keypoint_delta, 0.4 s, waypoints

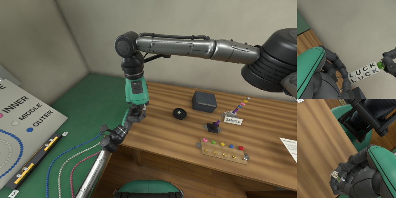R -22 305 292, -1 85 52, 15 51 -84, 1, tips 14 38 124, 24 56 125, 6 51 124, -10 41 58, -21 40 52. L -12 390 305, 95 -19 25, 26 0 -97, 0, tips 17 -37 106, 19 -55 109, 7 -45 63, -10 -43 56, -22 -42 51. Base. Head 0 38. Camera 1282, 0 72 69, 100 0 0

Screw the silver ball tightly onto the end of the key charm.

R471501504564500487547496497t502511496i497491497m500497499r499501499l500500499 L500499500t502495497i501506496m499500500r499499500l500500500
